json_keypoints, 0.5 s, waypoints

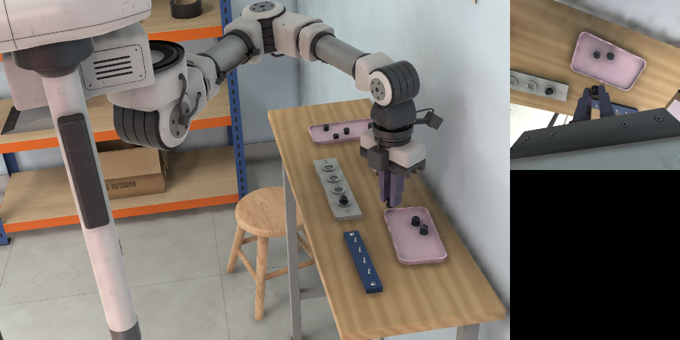R 625 -119 883, 1 -1 -100, 33 -94 1, 14. Base. Camera 120 -1015 1579, 23 82 -52, 95 -31 -7
{"arm": {"points": [623.6, -118.7, 1003.0, 619.1, -103.6, 882.9, 630.1, -135.4, 883.2]}, "base": [0.0, 0.0, 0.000]}

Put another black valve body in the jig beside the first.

{"arm": {"points": [596.0, 12.1, 1000.1, 591.5, 26.0, 880.0, 601.6, -2.9, 880.2]}}
